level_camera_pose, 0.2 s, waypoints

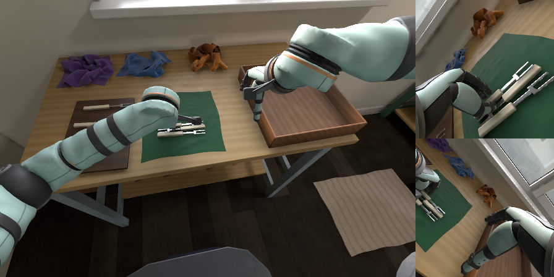R 116 318 313, 0 100 0, -18 0 98, 81, tips 13 -10 103, 18 89 104, 3 90 105. L -88 469 355, 0 100 0, 16 0 -99, 17, tips 13 -24 105, 18 -54 106, 3 -54 105. Base. Camera 488, 4 84 54, 100 -5 0
R529580328500600500482500598081t500500500i500500500m500500500 L478617339500600500516500401017t500500500i500500500m500500500 B500500500

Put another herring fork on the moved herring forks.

L478617339500600500516500401016t500500499i500501500
